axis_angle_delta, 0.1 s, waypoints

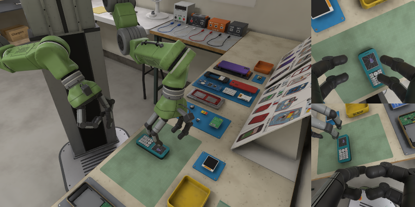R 382 4 100, 54 32 -78, 26 -94 -21, 0, tips 0 0 147, 18 11 108, -18 11 108, -18 -11 108. L 483 160 61, 11 -13 -99, -1 -99 13, 55, tips 18 37 140, 18 -34 136, -18 -34 136, -18 34 136. Base. Camera 839 -85 543, -68 38 -63, 48 88 1

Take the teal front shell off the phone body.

right position: 1.0 1.4 -0.4; rotation: -0.21 -0.70 -0.68 0.4; thumb: 0.0 -0.1 0.0; index: 0.0 0.0 0.0; middle: 0.0 0.0 0.0; ring: 0.0 -0.1 0.0
left position: 0.1 -0.7 -0.6; rotation: 0.17 0.33 0.93 6.0; gripper: 5.7; thumb: 0.0 0.0 -0.3; index: 0.0 -0.2 0.0; middle: 0.0 -0.2 0.0; ring: 0.0 0.2 0.0
base: 0.0 0.1 0.0
